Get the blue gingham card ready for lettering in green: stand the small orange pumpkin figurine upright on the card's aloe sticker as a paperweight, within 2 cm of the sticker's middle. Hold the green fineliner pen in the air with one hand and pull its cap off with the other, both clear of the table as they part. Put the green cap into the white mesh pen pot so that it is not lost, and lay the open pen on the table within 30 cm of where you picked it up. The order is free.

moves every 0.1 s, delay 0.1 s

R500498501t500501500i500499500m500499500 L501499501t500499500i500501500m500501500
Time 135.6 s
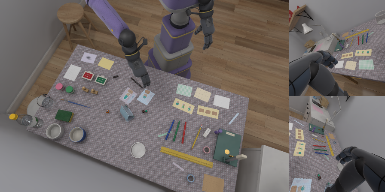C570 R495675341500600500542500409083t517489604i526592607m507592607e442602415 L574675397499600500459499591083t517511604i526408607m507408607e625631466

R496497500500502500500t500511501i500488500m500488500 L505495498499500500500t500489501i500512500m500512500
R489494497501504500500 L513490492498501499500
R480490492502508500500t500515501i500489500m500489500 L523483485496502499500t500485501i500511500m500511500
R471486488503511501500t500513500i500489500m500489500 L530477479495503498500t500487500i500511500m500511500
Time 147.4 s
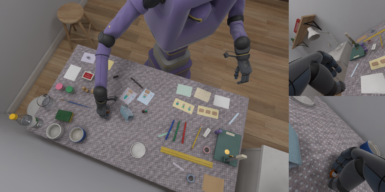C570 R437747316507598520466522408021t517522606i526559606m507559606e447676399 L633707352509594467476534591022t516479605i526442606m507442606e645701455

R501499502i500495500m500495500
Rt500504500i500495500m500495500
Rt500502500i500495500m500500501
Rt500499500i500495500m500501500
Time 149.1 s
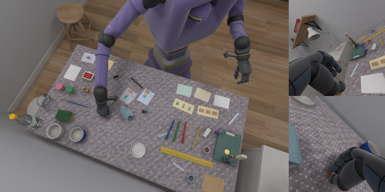C570 R437747316508598520466522408006t517528605i526550606m507550606e447676399 L633707352509594467476534591022t516479605i526442606m507442606e645701455

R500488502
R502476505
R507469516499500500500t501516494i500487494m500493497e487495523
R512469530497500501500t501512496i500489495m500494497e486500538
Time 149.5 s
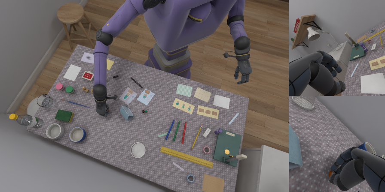C570 R439739318507598520467521408006t517529605i526550606m507550606e443673404 L633707352509594467476534591022t516479605i526442606m507442606e645701455

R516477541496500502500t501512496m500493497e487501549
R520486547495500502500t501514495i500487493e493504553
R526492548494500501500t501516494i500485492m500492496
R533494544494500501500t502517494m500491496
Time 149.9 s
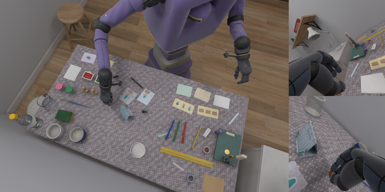C570 R447732336504599512466513407006t517529605i526550606m507550607e440675427 L633707352509594467476534591022t516479605i526442606m507442606e645701455

R542497533495500502500
R549499521496500502500
R552501511496500501500
R553503504497500501500
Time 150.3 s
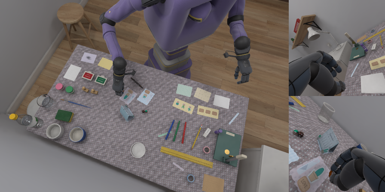C570 R467732346502600505466506406006t517529605i526550607m507550607e447683437 L633707352509594467476534591022t516479605i526442606m507442606e645701455

R554504499497500501500e521524486
R554504496t501515495i500486493m500492496e523524483
R548507496498500500500t502517494i500485492m500491496e526523485
R541510497498500500500e525520489
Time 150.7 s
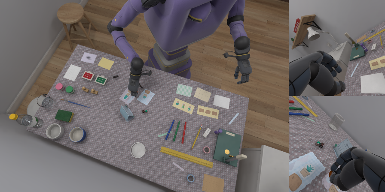C570 R489735344501600502465502406006t517529605i526550607m507550607e457693431 L633707352509594467476535591022t516479605i526442606m507442606e645701455

R529513499498500500500t501515495i500486493m500492496e520514493
R517513499t501511497i500489495m500493497
R507508500
hold
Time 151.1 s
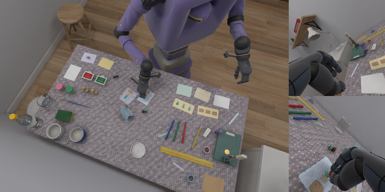C570 R498741343500600500465500406006t517528605i526550606m507550606e463697429 L633707352509594467476535591022t516479605i526442606m507442606e645701455

Rm500494497
Rt501512496
hold
R500499501
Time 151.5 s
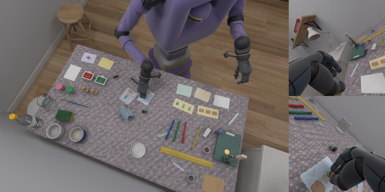C570 R498741343501600500465500406006t517528605i526550606m507550606e463697429 L633707352509594467476534591022t516479605i526442606m507442606e645701455

hold
R499499501
hold
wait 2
R501505500500500501500
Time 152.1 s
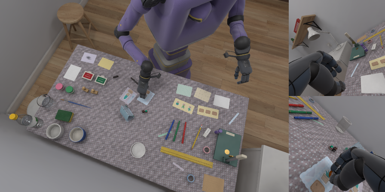C570 R497741343501600500465500406006t517528605i526550606m507550606e463697430 L633707352509594467476534591022t516479605i526442606m507442606e645701455

R501511500
R502511500
R501508500
R500506500
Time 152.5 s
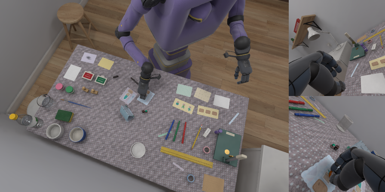C570 R498745343500600500465500406006t517528605i526550606m507550606e465698429 L633707352509594467476534591022t516479605i526442606m507442606e645701455

R500504501
hold
Rt501509497i500491496m500495498
Rt500503499i500497499m500498499
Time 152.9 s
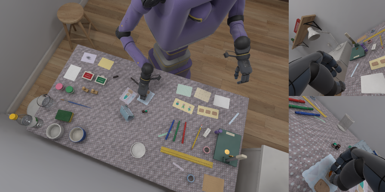C570 R498746343500600500465500406006t517528605i526550606m507550606e465698430 L633707352509594467476535591022t516479605i526442606m507442606e645701455

Rt500499500i500501500m500501500
Rt500497500i500503500m500503500
Rt500495500i500505500m500505500
Rt500492501i500509500m500509500
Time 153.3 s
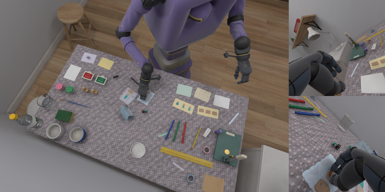C570 R498747343500600500465500406010t517526605i526552606m507552606e465698430 L633707352509594467476534591022t516479605i526442606m507442606e645701455

R500500501i500509500m500509500
Rt500498501i500506500m500505500
Ri500501500m500501500
Ri500499500m500499500
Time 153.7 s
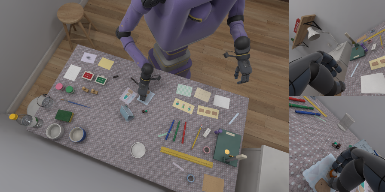C570 R498747343500600500465500406024t517521606i526561606m507561606e465698430 L633707352509594467476535591022t516479605i526442606m507442606e645701455

hold
Ri500499500m500499500
hold
R500496501
R501486500 L500499499
R502476498500499500500 L500500497e506496496
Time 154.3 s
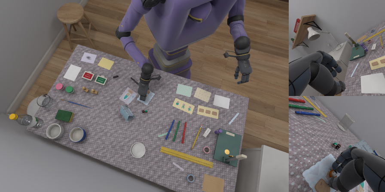C570 R498745343500600500465500406022t517521606i526559606m507559606e465698429 L633707352509594467476534591022t516479605i526442606m507442606e645701455

R506470492500495500500 L500500495e509494494
R511471486500490500500 L500500494e508495493
R514479480500486500500 L500502492e503496492
R516487476500483500500 L500502490e500496491
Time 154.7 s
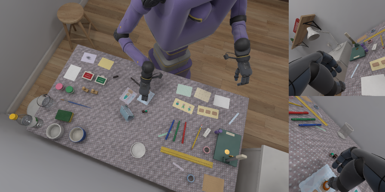C570 R502734337500600500478500402022t517521606i526559606m507559606e462696421 L633708349509594467476534591022t516479605i526442606m507442606e648699452

R517491474500481500500 L499502489e503494489
R518493473500481500500 L499502488e507491488
R519494472500481500500 L500503488e504492488
R519493472499481500500 L500502488
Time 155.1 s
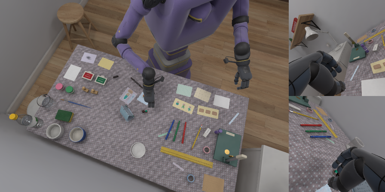C570 R510732324499600501506501400022t517521606i526559606m507559606e462693407 L633710343509594467476534591022t516479605i526442606m507442606e649696447

R519493473499481499500 L500502489
R519493473500481499500 L500502490
R519494473500481500500 L500502492
R519493472500481500500 L500501492
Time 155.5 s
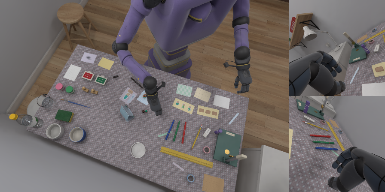C570 R518729312499600500534500406022t517521606i526559606m507559606e464689394 L632712338509594467476534591022t516479605i526442606m507442606e648694444

R519493472500481500500 L500501493
R519493473499482500500 L500501494
R518494476499483499500 L500501495
R516494479500485499500 L500500496
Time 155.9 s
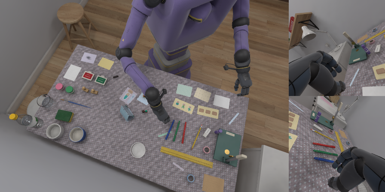C570 R526727300500600500558500419022t517521606i526559606m507559606e472684381 L632713335509594467476534591022t516479605i526442606m507442606e646693441

R512495484500489500500 L500500498
R508496489499492500500 L500499499
R504497496 L500499500
R502498500500499500500
